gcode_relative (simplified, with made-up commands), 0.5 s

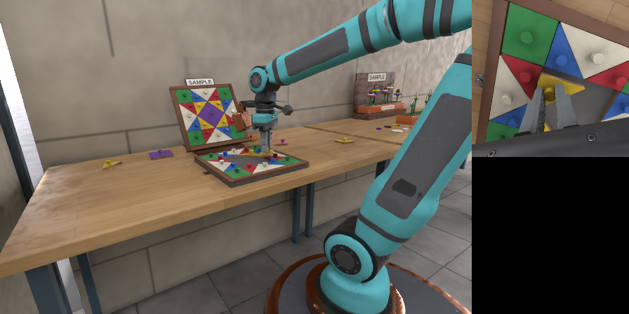R 390 12 62, 0 -1 -100, -37 93 -1, 15. Camera -183 603 286, 75 -60 -29, -63 -77 -4

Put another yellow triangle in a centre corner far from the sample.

G91 G1 X1.7 Y1.7 Z-6.0 A0.0 B0.0 C0.0 S12.0
